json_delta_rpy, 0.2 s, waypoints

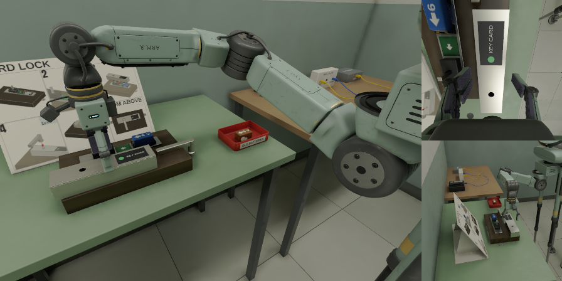R 632 384 926, 0 0 -100, -100 9 0, 81. Base. Camera 142 446 1239, 68 -52 -53, -60 -80 2

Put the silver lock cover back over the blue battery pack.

{"arm": {"position": {"x": 0.6, "y": 0.0, "z": -21.8}}}
